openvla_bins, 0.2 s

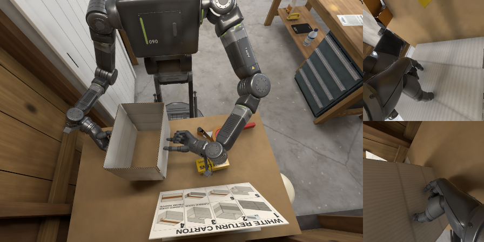R -272 94 770, 100 2 2, -2 95 31, 50, tips 16 2 125, 15 91 125, 6 44 74, -10 40 66, -22 39 59. L -59 98 752, -100 -2 6, -6 31 -95, 50, tips 16 -3 124, 15 -91 126, 6 -44 74, -10 -40 66, -22 -39 60. Base. Camera 874, -4 -45 -89

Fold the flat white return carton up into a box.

127 130 132 128 128 128 94 128 128 128 128 128 128 128 128 128 128 128 128 128 128 128 129 130 132 128 128 128 93 128 128 128 128 128 128 128 128 128 128 128 128 128 128 128 128 128 128
